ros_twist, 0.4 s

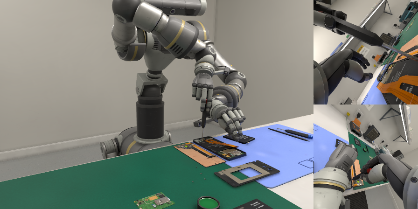R 669 -133 113, 10 -17 -98, 79 -59 18, 2, tips 14 32 104, 20 47 106, 4 46 105, -8 36 47, -19 35 43. L 781 -107 56, 82 -10 -57, -48 43 -77, 19, tips 13 -24 104, 20 -55 105, 6 -55 105, -8 -34 56, -18 -32 50. Camera 1250 -619 298, -86 46 -23, 48 88 0

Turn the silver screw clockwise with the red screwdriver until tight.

right_twist: {linear: {x: -0.003, y: 0.000, z: 0.001}, angular: {x: -0.03, y: 0.03, z: 1.19}}
right_gripper: {position: 0.000}
right_thumb: {thumb_x: -0.004, thumb_y: -0.001, thumb_z: -0.001}
right_index: {index_x: 0.000, index_y: 0.000, index_z: 0.000}
right_middle: {middle_x: 0.000, middle_y: 0.000, middle_z: 0.000}
right_ring: {ring_x: 0.000, ring_y: 0.000, ring_z: 0.000}
right_little: {little_x: 0.000, little_y: 0.000, little_z: 0.000}
left_twist: {linear: {x: 0.000, y: 0.000, z: 0.000}, angular: {x: 0.00, y: 0.00, z: 0.00}}
left_gripper: {position: 0.019}
left_thumb: {thumb_x: 0.000, thumb_y: 0.000, thumb_z: 0.000}
left_index: {index_x: 0.000, index_y: 0.000, index_z: 0.000}
left_middle: {middle_x: 0.000, middle_y: 0.000, middle_z: 0.000}
left_ring: {ring_x: 0.000, ring_y: 0.000, ring_z: 0.000}
left_little: {little_x: 0.000, little_y: 0.000, little_z: 0.000}
